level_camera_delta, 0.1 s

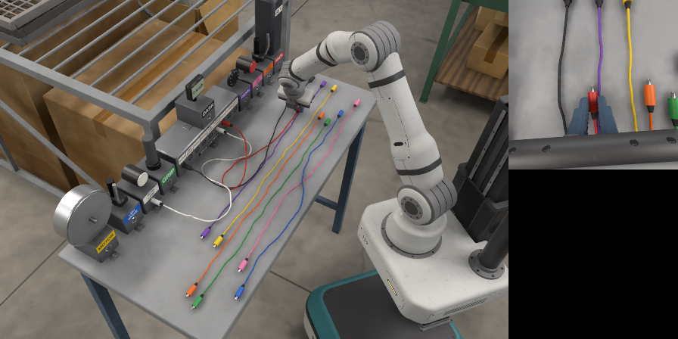R 155 1098 1269, 19 91 38, 89 1 -46, 13. Base. Camera 1956, 0 75 67, 100 0 0

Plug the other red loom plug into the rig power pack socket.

R500492500499497500488 B500500500
